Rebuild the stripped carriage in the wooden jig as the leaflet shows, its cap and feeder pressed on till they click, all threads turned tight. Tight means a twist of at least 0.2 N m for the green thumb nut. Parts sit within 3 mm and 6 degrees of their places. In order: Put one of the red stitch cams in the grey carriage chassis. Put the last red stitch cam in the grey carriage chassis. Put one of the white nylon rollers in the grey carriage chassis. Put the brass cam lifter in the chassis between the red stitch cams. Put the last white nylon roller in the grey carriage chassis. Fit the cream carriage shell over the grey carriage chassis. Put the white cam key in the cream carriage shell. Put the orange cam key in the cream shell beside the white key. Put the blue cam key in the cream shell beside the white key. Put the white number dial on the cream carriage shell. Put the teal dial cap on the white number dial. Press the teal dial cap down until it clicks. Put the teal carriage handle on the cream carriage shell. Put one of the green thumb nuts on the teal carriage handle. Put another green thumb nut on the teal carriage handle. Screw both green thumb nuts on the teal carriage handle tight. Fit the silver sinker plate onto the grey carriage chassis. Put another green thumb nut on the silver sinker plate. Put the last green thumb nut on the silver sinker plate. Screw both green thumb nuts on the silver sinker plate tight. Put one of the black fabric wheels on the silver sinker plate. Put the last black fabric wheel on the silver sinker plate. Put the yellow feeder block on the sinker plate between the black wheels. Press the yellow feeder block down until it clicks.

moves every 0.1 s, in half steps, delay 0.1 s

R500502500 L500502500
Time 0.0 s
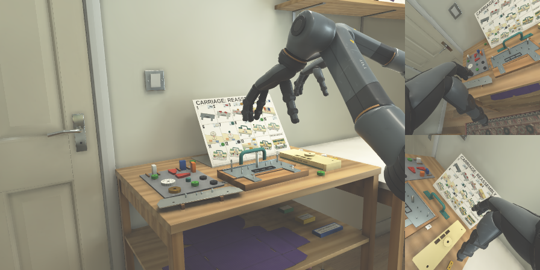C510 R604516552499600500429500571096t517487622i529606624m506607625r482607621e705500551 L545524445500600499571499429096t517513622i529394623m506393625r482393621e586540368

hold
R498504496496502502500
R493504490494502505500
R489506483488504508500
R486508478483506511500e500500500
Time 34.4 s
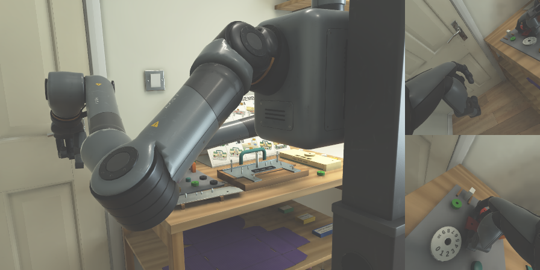C510 R471585520499600500460499592014t517525607i526567609m506544568r487541560e572530499 L421549438500600500547500412018t517478607i526429609m506456575r487459567e477533347

R509478500
R527476500i499490496m500500497
R551476503500502500500m500501498r500501499e550498533
R573474508
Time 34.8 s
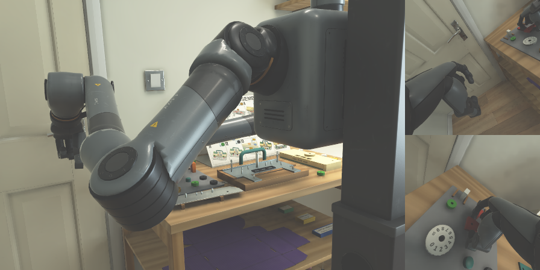C510 R475581521499600500460499592014t516525607i526567609m506544564r487542557e575530501 L421549439500600500547500412018t517478607i526429609m506456575r487459567e477533347

R586472510500502500500
R595472510499504498500
R599470510e590498526 L500502500
R599468510499502498500e590492524
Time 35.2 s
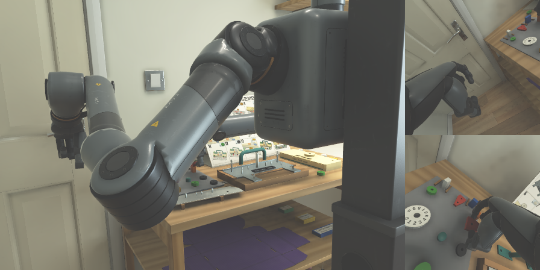C510 R494574523499600501462499593015t516525607i526567609m506545564r486542557e592531508 L421549439500600500547500412018t517478607i526429609m506456575r487459567e477533347

R599468510499504498500e590490517
R599470510e591488512
R599470510499502498500e593482507
R599468510499504498500e592478500
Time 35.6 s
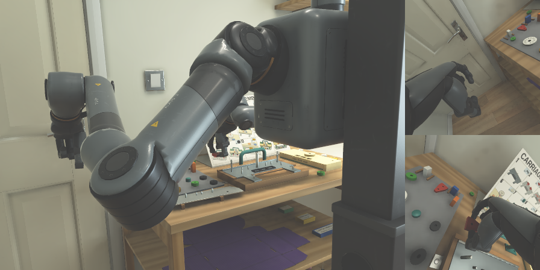C510 R515567525499600501464499593015t516525607i526567609m506545564r486542557e613530511 L421549439500600500547500412018t517478607i526429609m506456575r487459567e477533347

R601468509e594472495
R601468509e596466490
R600470512499504498500e597460484
R600470512e598450477
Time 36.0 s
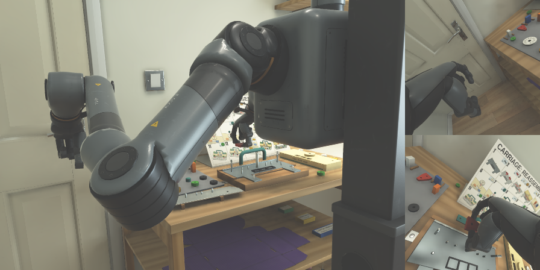C510 R537559527499600501466499594015t516525607i526567609m506545564r486542557e634525510 L421549439500600500547500412018t517478607i526429609m506456575r487459567e477533347

R592492509
R578532508501502497500
R555562506
R524576503
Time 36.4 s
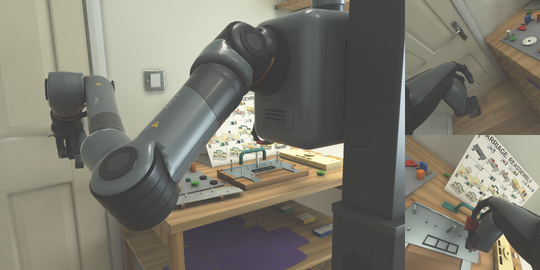C510 R555561529500600501468499595015t516525607i526567609m506545564r486542557e654516503 L421549439500600500547500412018t517478607i526429609m506456575r487459567e477533347

R505572502
R500558500
R500538500
R500518500
